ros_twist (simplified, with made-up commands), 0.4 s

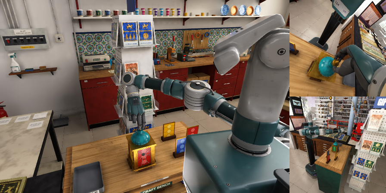R 482 183 1035, 0 0 -100, -100 -7 0, 20, tips 14 27 124, 25 63 126, 7 61 125, -10 43 56, -22 42 51. Base. Camera -198 266 1482, 91 -15 -40, -17 -99 -2

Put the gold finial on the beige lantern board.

twist: {linear: {x: 0.029, y: -0.084, z: 0.013}, angular: {x: 0.00, y: -0.01, z: -0.29}}
gripper: {position: 0.005}
thumb: {thumb_x: 0.001, thumb_y: 0.006, thumb_z: -0.003}
index: {index_x: 0.000, index_y: 0.000, index_z: 0.000}
middle: {middle_x: 0.000, middle_y: 0.000, middle_z: 0.000}
ring: {ring_x: 0.000, ring_y: 0.000, ring_z: 0.000}
little: {little_x: 0.000, little_y: 0.000, little_z: 0.000}
cmd_vel: {linear: {x: 0.000, y: 0.000}, angular: {z: 0.000}}
